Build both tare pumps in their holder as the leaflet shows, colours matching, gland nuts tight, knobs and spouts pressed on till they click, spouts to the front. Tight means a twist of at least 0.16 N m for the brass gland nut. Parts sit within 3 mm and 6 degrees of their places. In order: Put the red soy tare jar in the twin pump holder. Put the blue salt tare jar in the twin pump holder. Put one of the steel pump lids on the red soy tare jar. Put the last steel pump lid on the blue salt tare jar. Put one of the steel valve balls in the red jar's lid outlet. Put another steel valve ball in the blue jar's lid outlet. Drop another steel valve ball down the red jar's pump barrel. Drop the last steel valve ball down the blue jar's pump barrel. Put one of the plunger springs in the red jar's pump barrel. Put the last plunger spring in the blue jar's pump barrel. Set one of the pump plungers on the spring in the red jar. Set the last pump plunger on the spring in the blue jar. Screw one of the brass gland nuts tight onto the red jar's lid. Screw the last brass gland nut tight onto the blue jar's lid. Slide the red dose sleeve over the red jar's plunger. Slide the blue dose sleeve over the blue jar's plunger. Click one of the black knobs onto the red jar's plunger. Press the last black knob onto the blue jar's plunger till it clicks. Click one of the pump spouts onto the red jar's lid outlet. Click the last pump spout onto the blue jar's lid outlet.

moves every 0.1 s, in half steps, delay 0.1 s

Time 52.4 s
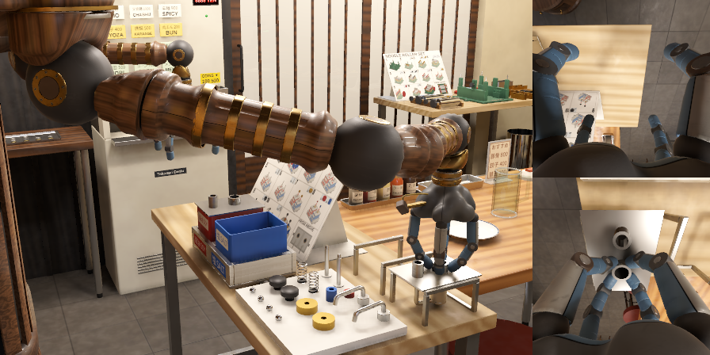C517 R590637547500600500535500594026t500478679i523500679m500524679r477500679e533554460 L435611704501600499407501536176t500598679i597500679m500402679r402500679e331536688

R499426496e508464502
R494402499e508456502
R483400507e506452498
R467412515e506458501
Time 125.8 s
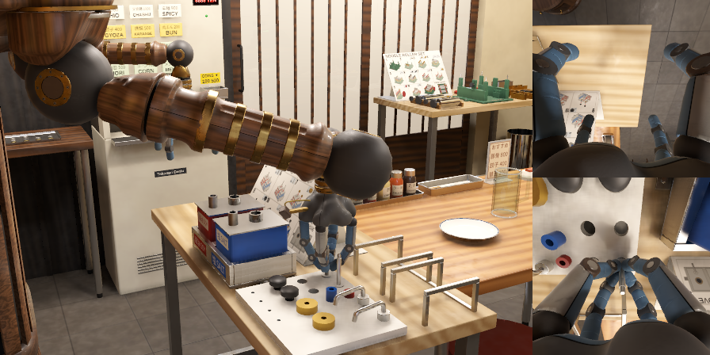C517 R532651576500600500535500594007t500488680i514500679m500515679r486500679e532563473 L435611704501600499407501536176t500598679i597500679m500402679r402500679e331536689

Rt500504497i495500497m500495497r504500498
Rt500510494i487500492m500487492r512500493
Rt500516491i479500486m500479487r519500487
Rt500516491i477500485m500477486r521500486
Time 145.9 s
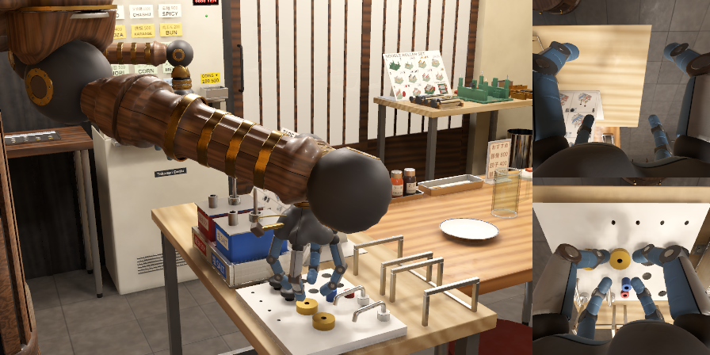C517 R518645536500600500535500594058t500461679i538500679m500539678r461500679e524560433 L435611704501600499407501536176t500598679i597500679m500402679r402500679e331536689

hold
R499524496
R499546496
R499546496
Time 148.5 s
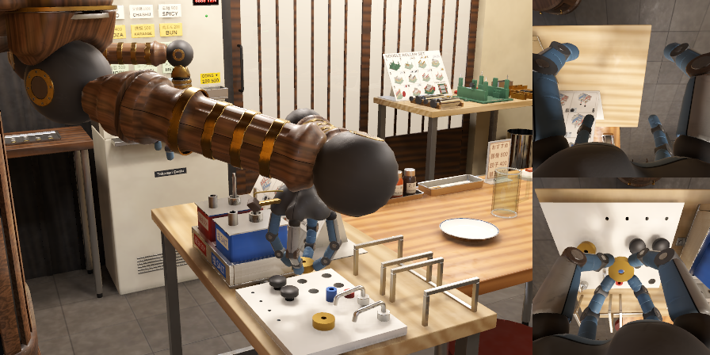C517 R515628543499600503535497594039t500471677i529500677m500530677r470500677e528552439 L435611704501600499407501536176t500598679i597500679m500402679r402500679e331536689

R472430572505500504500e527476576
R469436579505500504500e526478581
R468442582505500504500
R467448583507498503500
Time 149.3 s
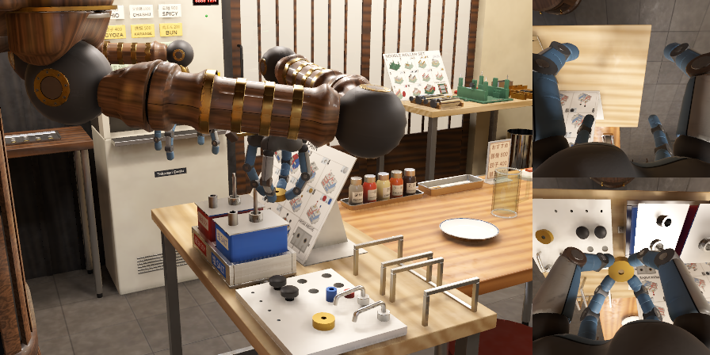C517 R501604580496599509535493593039t500471677i529500677m500530677r470500677e536543477 L435611704501600499407501536176t500598679i597500679m500402679r402500679e331536689

R464476592507500503500i487499494r514499494e494490598
R463482595507500503500e491496593
R463488595508500502500e485498595
R463494595e481502593
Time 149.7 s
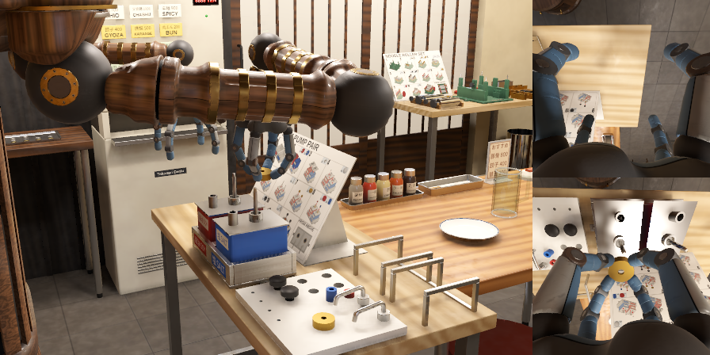C517 R493599601493599513535491593039t500470677i529500677m500529677r470500678e534541498 L435611704501600499407501536176t500598679i597500679m500402679r402500679e331536689

R464500597507500500500e475504594
R463508595508500502500e471508590
R466514586e473510574
R474516568506500501500e474514561
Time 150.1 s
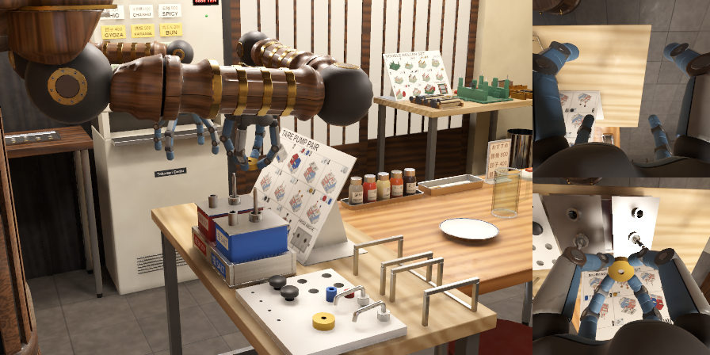C517 R485600623492598516535488593039t500470678i529500677m500529677r470500678e528542518 L435611704501600499407501536176t500598679i597500679m500402679r402500679e331536689

R483512543e483508538
R493506514e493506514
hold
hold
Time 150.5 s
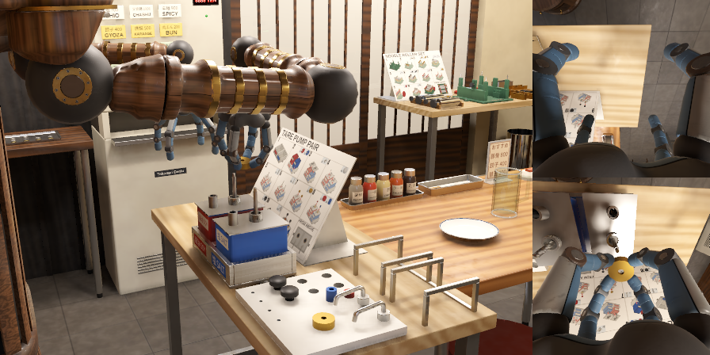C517 R482602632492598517535487593039t500470678i529500677m500529677r470500678e526543522 L435611704501600499407501536176t500598679i597500679m500402679r402500679e331536689

R501498497503500501500
R499498498
hold
R490502492
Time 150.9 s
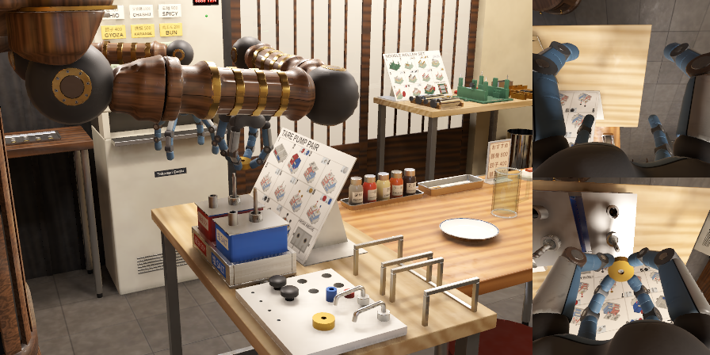C517 R482602632492598518535486592039t500470678i529500677m500529677r470500678e526544522 L435611704501600499407501536176t500598679i597500679m500402679r402500679e331536689

R477514487r514498493
R470522484
R474526486
R484524491
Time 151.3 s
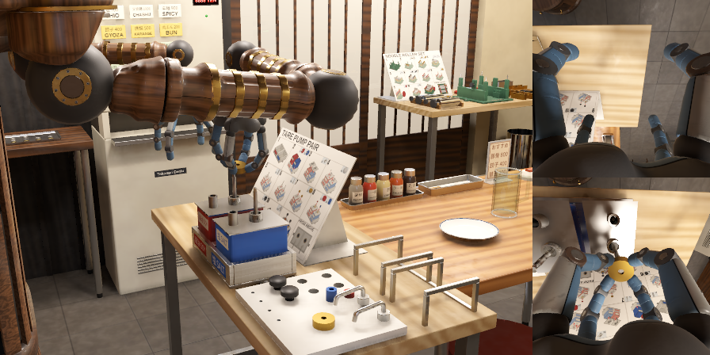C517 R477606629492598518535486592039t500470678i529500677m500529677r470499677e526547521 L435611704501600499407501536176t500598679i597500679m500402679r402500679e331536689

R494518495
R499510496
R499506496
R498504494
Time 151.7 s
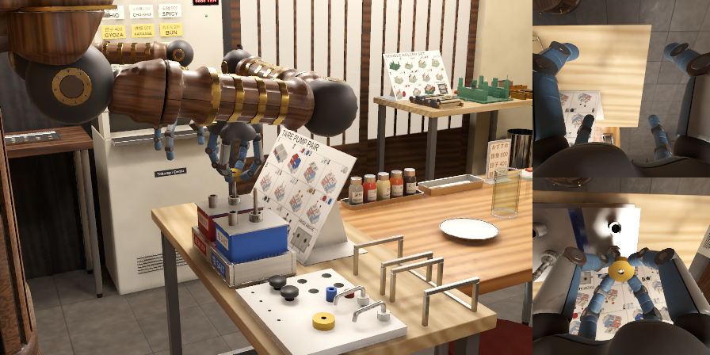C517 R476610629492598518535486592039t500470678i529500677m500529677r470499677e525549521 L435611704501600499407501536176t500598679i597500679m500402679r402500679e331536689

R499506496
R499504498e499496503
R497502499
R497498502497500499500
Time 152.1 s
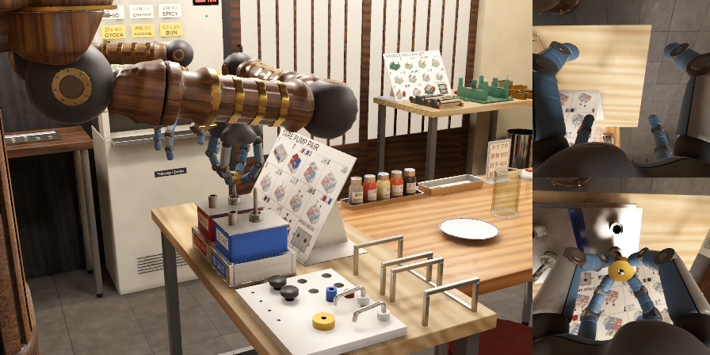C517 R476611629492598518535486592039t500470678i529500677m500529677r470499677e525549521 L435611704501600499407501536176t500598679i597500679m500402679r402500679e331536689

R497498502493500497500
R497498502489500495500
R498500501484500491500
R497500499484500491500
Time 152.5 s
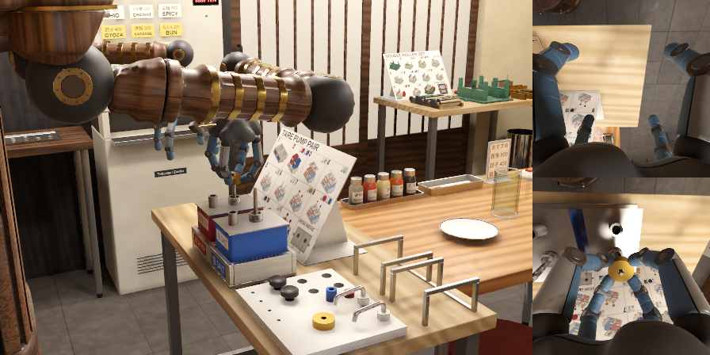C517 R476612629494599512535491593039t500470678i529500677m500529677r470499677e523546527 L435611704501600499407501536176t500598679i597500679m500402679r402500679e331536689

R497502499484500491500
R501502497487500495500
R499502496492500496500
R499502496496500498500
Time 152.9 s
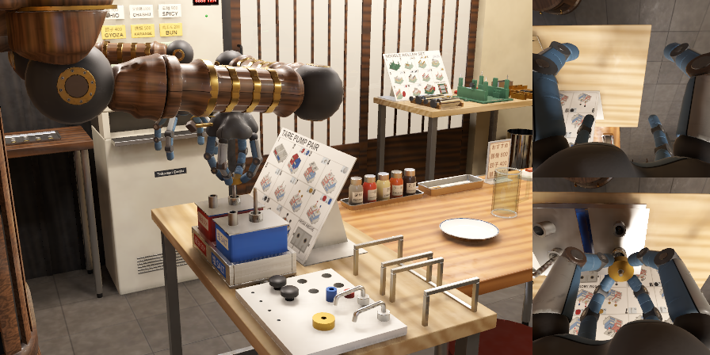C517 R476613629499600501535499594039t500470678i529500677m500529677r470499677e520543533 L435611704501600499407501536176t500598679i597500679m500402679r402500679e331536689

hold
hold
R499498498500462500500e497492507
R499498498500422500500
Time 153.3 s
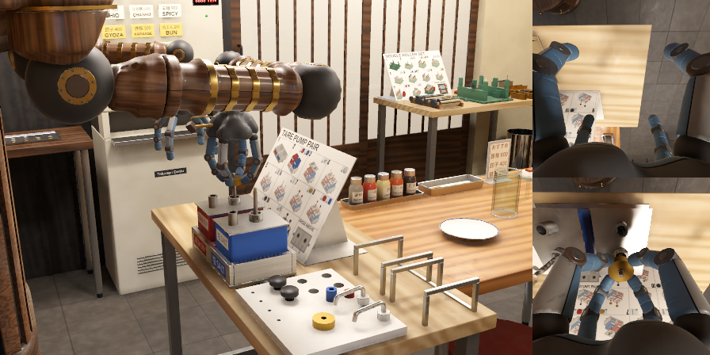C517 R476613629500600500531500595039t500470678i529500677m500529677r470499677e520543534 L435611704501600499407501536176t500598679i597500679m500402679r402500679e331536689

R499498498502408499500
R499498496502408499500e499490503
R499498496500408500500
R499496498500408500500e497488507
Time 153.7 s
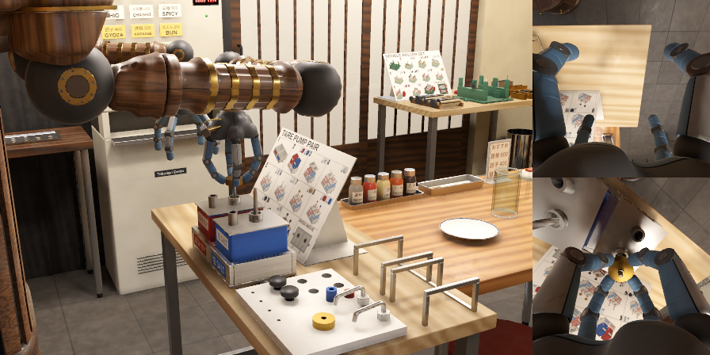C517 R476613629500600500463500593039t500470678i529500677m500529677r470499677e520541534 L435611704501600499407501536176t500598679i597500679m500402679r402500679e331536689

R498498497500408500500
R498498497500408500500
R499498498502410499500e498494504
R499496498502410499500
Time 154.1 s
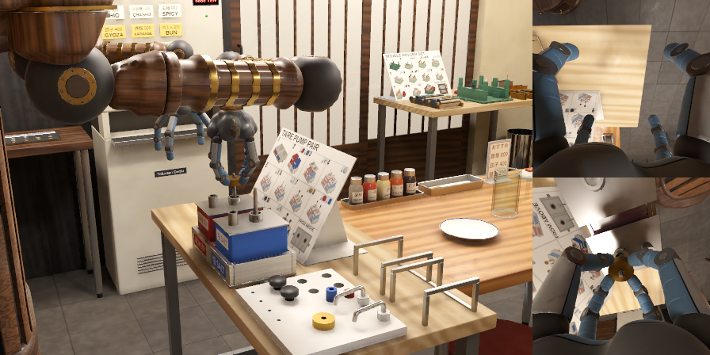C517 R476613629500600500412500547039t500470678i529500677m500529677r470499677e520539534 L435611704501600499407501536176t500598679i597500679m500402679r402500679e331536689

R499496496500408500500e497488507
R499498496500408500500
R501498497502408499500
R499498498502408499500e498496504
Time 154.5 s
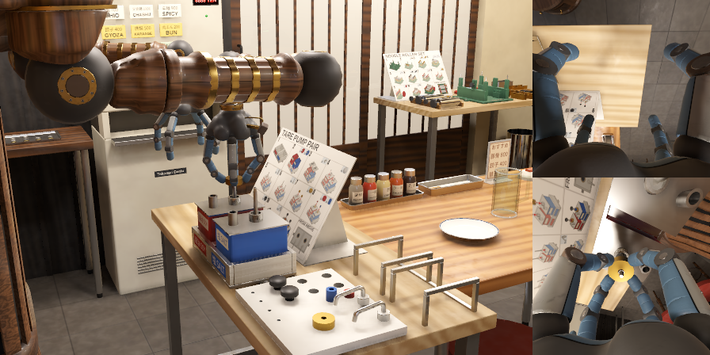C517 R476613629500600500402500479039t500470678i529500677m500529677r470499677e520538534 L435611704501600499407501536176t500598679i597500679m500402679r402500679e331536689

R499504498500422500500
R498520497500458500500
R498536497
R499538498502500499500e495520506
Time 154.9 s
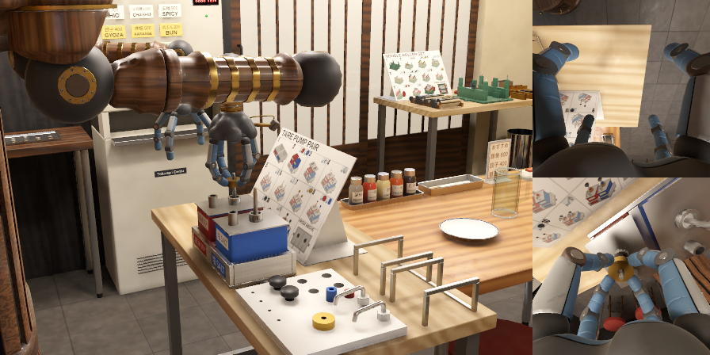C517 R476617629500600500422500438039t500470678i529500677m500529677r470499677e520540535 L435611704501600499407501536176t500598679i597500679m500402679r402500679e331536689

R499532498e495514506
R498520497e496508505
R498510497t500510495i487499494m499488494e496508505
R499508496
